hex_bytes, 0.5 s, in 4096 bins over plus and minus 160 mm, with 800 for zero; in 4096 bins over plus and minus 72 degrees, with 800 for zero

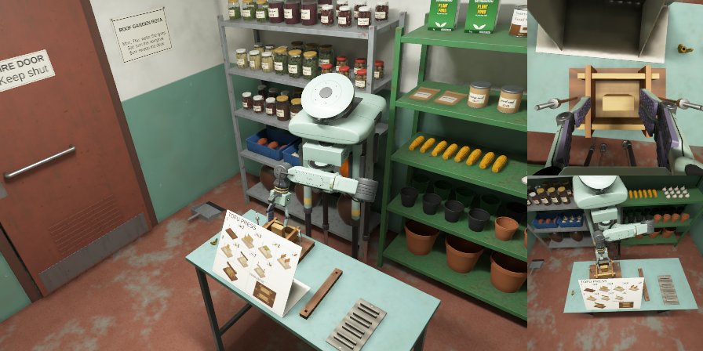R -45 1144 1428, -18 95 -24, -80 0 60, 77. Base. Camera 2105, -5 53 85, 100 10 0

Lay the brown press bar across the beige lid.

9A82CA8007FF8128037F0800800800
